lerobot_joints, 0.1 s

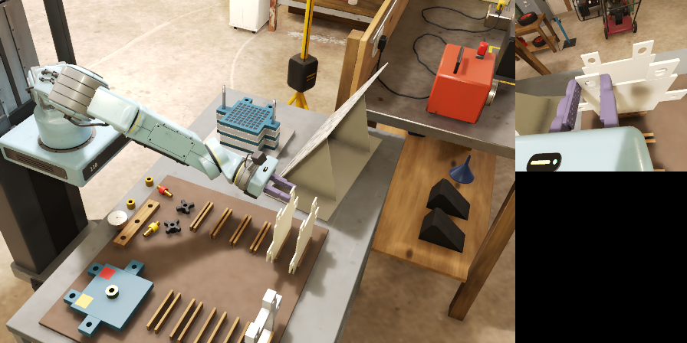R joints 40 60 50 97 15 -47 148, 785 -82 163, 98 0 -20, 0 -100 1, 27. Torso joints 541. Base. Camera 1027 -869 962, -28 69 -66, 91 40 4
{"j1.pos": 39.6, "j2.pos": 59.8, "j3.pos": 50.0, "j4.pos": 97.4, "j5.pos": 14.6, "j6.pos": -47.5, "j7.pos": 148.2, "grip.pos": 37, "t1.pos": 541.3, "forward.pos": 0.0, "left.pos": 0.0, "turn_left.pos": 0.0}

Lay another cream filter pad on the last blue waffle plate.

{"j1.pos": 39.7, "j2.pos": 55.2, "j3.pos": 49.9, "j4.pos": 97.6, "j5.pos": 15.7, "j6.pos": -41.9, "j7.pos": 145.9, "grip.pos": 0, "t1.pos": 541.4, "forward.pos": 0.0, "left.pos": 0.1, "turn_left.pos": 0.0}
